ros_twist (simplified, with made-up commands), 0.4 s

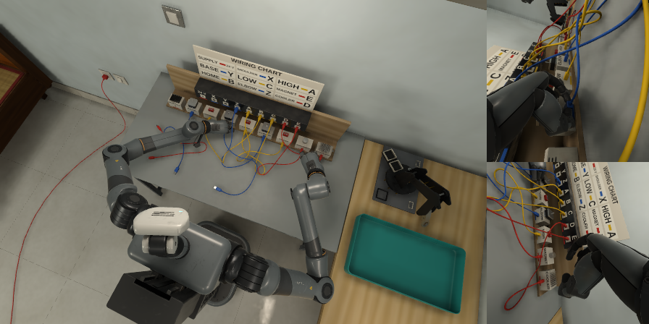R 569 -297 1006, 48 -26 -84, 65 74 14, 16, tips 18 23 107, 26 69 109, 6 44 75, -13 40 67. L 654 153 833, 64 -3 -77, -23 95 -23, 2, tips 17 -32 108, 25 -57 110, 6 -45 64, -14 -43 56. Base. Camera 95 -193 2108, 31 14 -94, 41 -91 0

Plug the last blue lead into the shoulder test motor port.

right_twist: {linear: {x: 0.000, y: 0.000, z: 0.000}, angular: {x: 0.00, y: 0.00, z: 0.00}}
right_gripper: {position: 0.016}
right_thumb: {thumb_x: 0.000, thumb_y: 0.000, thumb_z: 0.000}
right_index: {index_x: 0.000, index_y: 0.000, index_z: 0.000}
right_middle: {middle_x: 0.000, middle_y: 0.000, middle_z: 0.000}
right_ring: {ring_x: 0.000, ring_y: 0.000, ring_z: 0.000}
left_twist: {linear: {x: 0.023, y: 0.004, z: 0.000}, angular: {x: 0.00, y: 0.00, z: 0.00}}
left_gripper: {position: 0.000}
left_thumb: {thumb_x: 0.000, thumb_y: 0.000, thumb_z: 0.000}
left_index: {index_x: 0.000, index_y: 0.000, index_z: 0.000}
left_middle: {middle_x: 0.000, middle_y: 0.000, middle_z: 0.000}
left_ring: {ring_x: 0.000, ring_y: 0.000, ring_z: 0.000}
cmd_vel: {linear: {x: 0.000, y: 0.000}, angular: {z: 0.000}}
